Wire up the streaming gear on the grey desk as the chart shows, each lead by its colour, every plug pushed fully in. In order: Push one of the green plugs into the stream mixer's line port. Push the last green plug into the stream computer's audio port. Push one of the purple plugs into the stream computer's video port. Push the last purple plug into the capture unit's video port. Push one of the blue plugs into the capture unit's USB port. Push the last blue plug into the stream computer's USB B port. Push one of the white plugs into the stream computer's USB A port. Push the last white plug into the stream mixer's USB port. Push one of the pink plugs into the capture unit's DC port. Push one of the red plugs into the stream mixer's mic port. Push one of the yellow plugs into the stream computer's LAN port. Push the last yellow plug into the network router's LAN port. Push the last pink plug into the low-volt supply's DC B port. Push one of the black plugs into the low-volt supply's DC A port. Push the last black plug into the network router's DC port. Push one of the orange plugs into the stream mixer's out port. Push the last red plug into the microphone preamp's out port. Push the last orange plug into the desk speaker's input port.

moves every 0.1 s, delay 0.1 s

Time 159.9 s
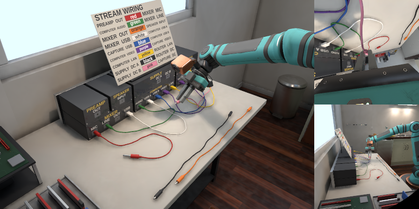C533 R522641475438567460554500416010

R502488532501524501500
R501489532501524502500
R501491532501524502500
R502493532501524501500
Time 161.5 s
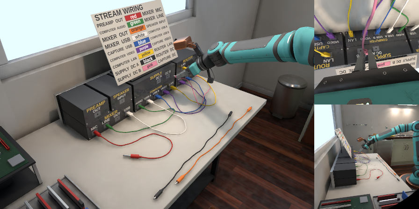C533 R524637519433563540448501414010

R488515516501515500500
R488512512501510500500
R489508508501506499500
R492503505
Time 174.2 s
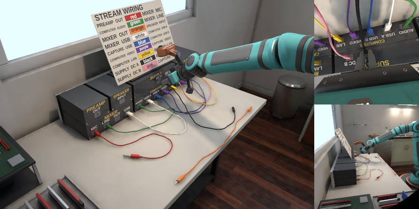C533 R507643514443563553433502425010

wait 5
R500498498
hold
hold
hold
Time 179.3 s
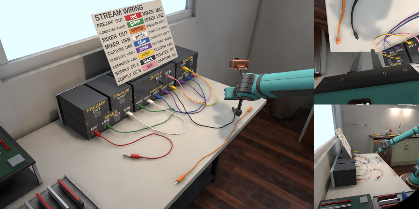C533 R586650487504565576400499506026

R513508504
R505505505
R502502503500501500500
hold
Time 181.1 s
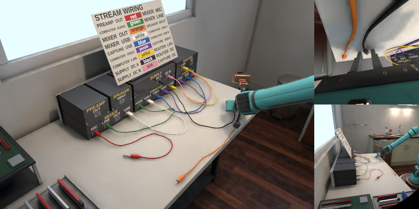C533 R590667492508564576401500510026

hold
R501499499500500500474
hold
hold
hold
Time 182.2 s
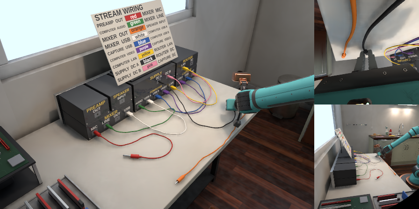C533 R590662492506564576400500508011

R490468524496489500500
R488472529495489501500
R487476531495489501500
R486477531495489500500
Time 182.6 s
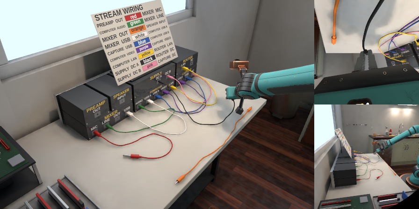C533 R587652500497569573400500497011

R486478532496488500500
R485477534496487500500
R483477539495486499500
R481476544496484499500
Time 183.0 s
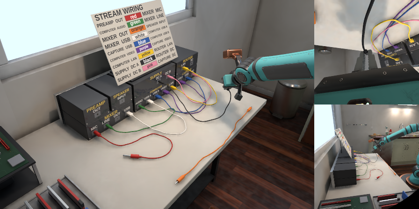C533 R582645512488573568401500483011

R478477550497482499500
R476479555499480500500
R474483558502479502500
R474488559505478503500
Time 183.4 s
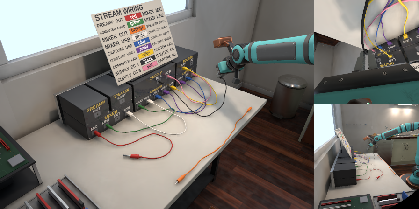C533 R574638529476576561407500463011

R475493558507478504500
R475496557508479505500
R474501555508480506500
R474506552508481506500
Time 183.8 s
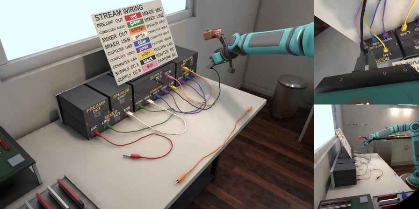C533 R565637549458570557419500441011

R475513542506484505500
R478517530504487503500
R483514518
R488509511501496501500
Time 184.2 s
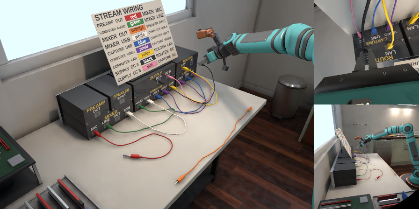C533 R557641563445565552431500427011

R492503506
R495501503
hold
hold
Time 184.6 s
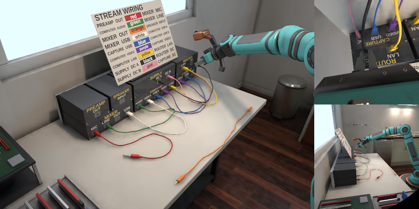C533 R554643566443564551433500426011

hold
R499498499500499499500
R498498500501499498500
hold
R497498501501499499500
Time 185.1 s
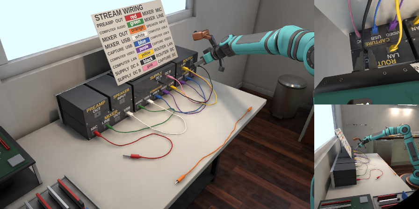C533 R553643566443565551434501425011

R496498502
R495498503
R494498504
R494498504
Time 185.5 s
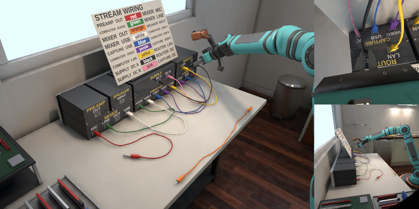C533 R552643567443565551434502425011

R493498505
R492498505
R493498505
R495498503
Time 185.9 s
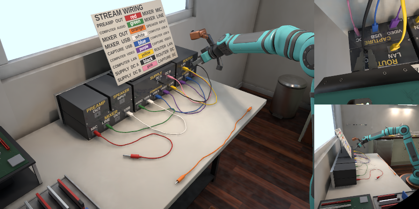C533 R551643568444566550434501425011

R499498500
R502498497
R502498496
hold
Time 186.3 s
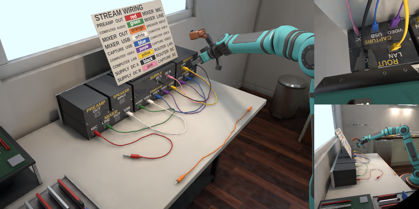C533 R551643569443565551434502425011

hold
R498498499
R495498502
hold
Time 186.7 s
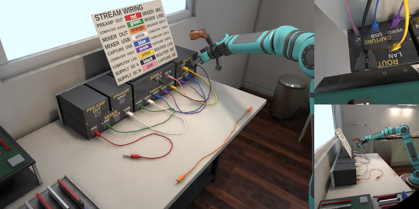C533 R551643569444565551434502425011

hold
R497498501
R499498500
hold
hold
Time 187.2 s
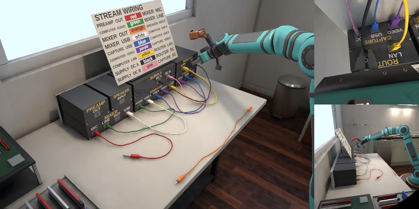C533 R551643569444565551434501425011

R498498500500500500512
hold
R499498499
hold
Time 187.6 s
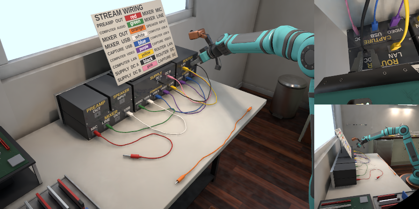C533 R550643569444565551434501425023

R502496497
R504487495
R506478489501499500500
R506474477501496500500
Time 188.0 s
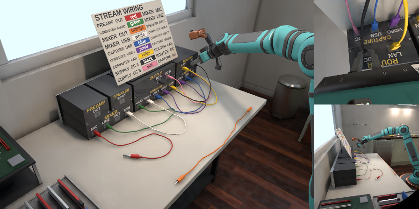C533 R551641568444565551434501425023

R502478463500493500503
R496488448500488500500
R491497437500484500500
R487502430500482501500
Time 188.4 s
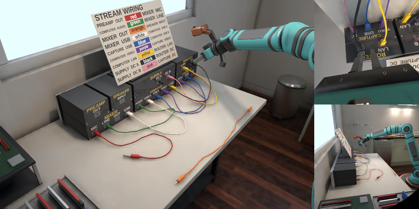C533 R551635556439565546441502419023

R486505427499481501500
R486506426499481501500
R487506425499481500500
R487505425499481500500
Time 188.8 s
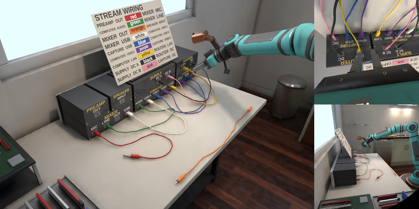C533 R547637532430564532460502408026

R486505425499481500500
R486506426499480500500
R486506426499480500500
R487506426499480500500
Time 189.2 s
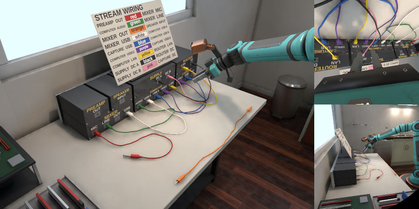C533 R542639507425565516481502402026

R487505425499481500500
R487505425499481500500
R487506425499481500500
R486506425499480500500
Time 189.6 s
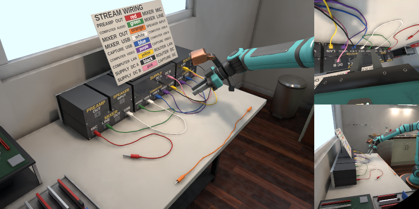C533 R538641482424565499503502400026

R487506426499480500500
R487506426499480500500
R487506426499481500500
R487506426499481500500
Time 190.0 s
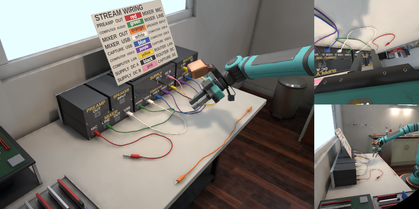C533 R534644457426565482525501403026

R487505426499480500500
R488505426499480500500
R488506426499480500500
R488506427499481500500
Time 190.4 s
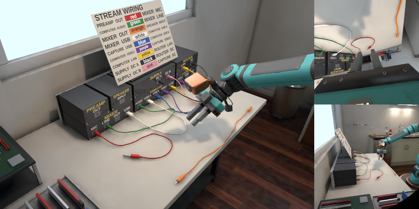C533 R529646433432565466546501411026

R488506427499481500500
R488505428499481500500
R488506430499482500500
R488507440499485500500
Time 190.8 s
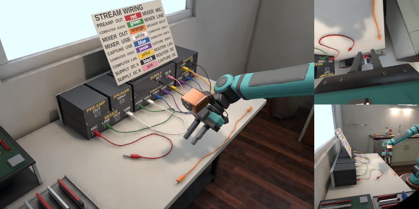C533 R525648409441565452564501423026

R488508452499489500500
R490507468499493500500
R492506480
R495504489
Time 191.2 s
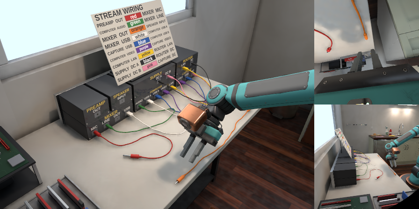C533 R521651393448565445573500432026

R496503494
hold
hold
hold
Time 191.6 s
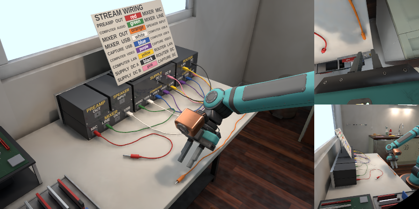C533 R520652391448564444573500432026

hold
R499510497500501500500
R496521495
R495530494500502500500
R495532495
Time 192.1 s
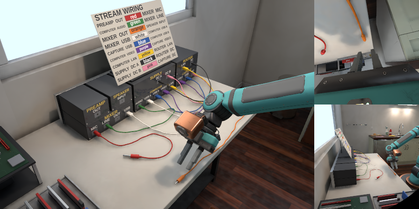C533 R519657390448564444573500431026

R498527496
R499519498
R500511499
R501506499
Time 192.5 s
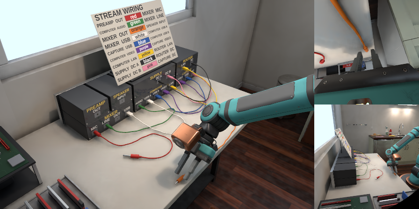C533 R518666389447564445572500431026

hold
hold
hold
R500499500500500500474
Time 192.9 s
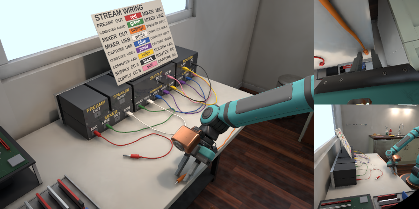C533 R518667389447564445572500431026

hold
hold
hold
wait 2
R500487500500503500500
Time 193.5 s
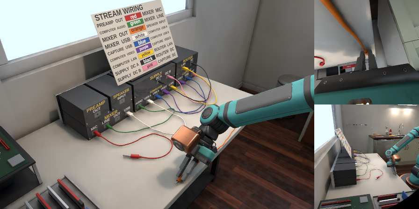C533 R518667389447564445572500431011

R499474503501506500500
R492462511502512499500
R485457520503517497500
R477459529503521496500
